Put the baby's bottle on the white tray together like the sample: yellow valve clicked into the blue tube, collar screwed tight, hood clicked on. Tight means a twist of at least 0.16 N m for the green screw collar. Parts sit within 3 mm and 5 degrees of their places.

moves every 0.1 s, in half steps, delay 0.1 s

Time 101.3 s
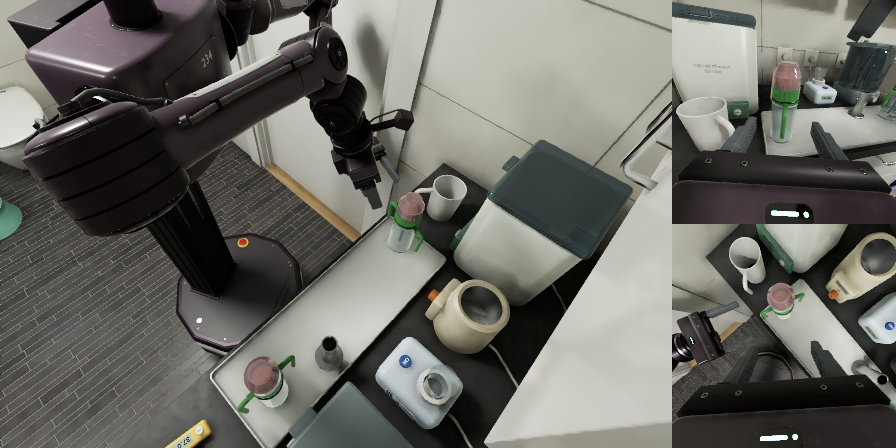C556 R520634362532595505516500401076e452555301 L531664388549517415413499450078e489608508

R499500499 L499498499
hold
hold
hold
hold
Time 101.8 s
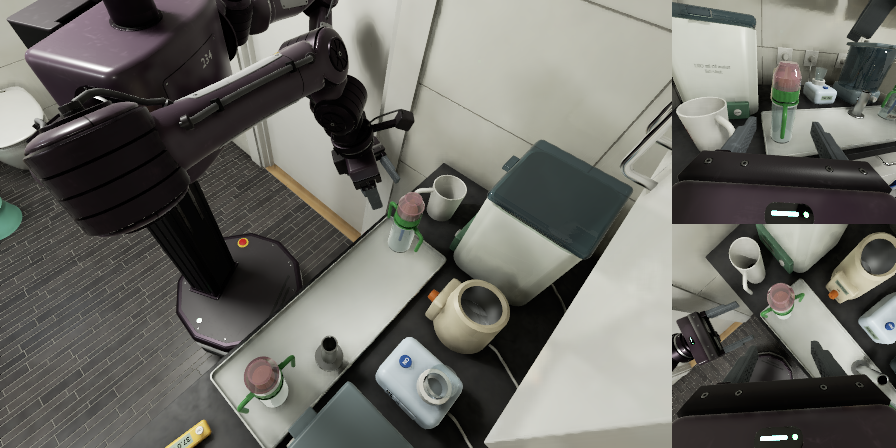C556 R520635362532595505516500401076e453555301 L532664388549517415413499450078e489608508

hold
hold
hold
hold
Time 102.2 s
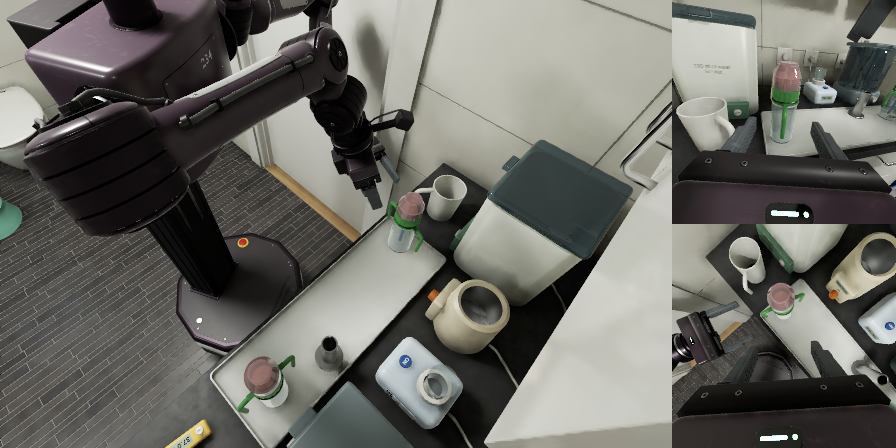C556 R520635362532595505516500401076e453555301 L532664388549517415413499450078e489608508

hold
hold
hold
hold
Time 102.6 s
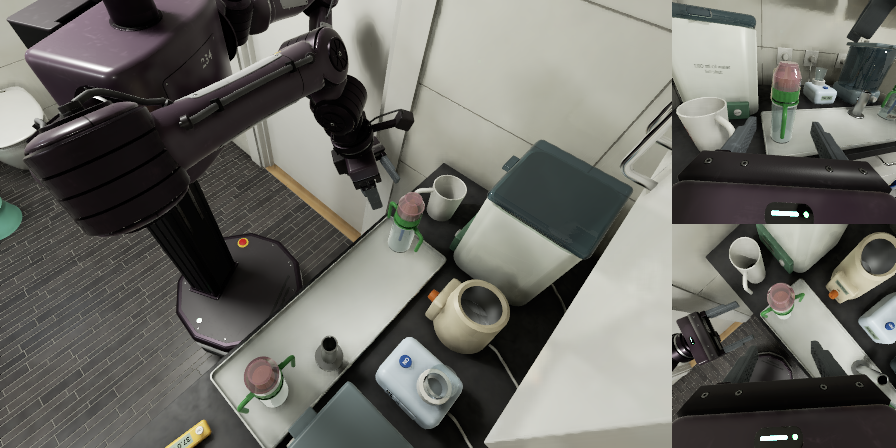C556 R520635362532595505516500401076e453555301 L532664388549517415413499450078e489608508

done
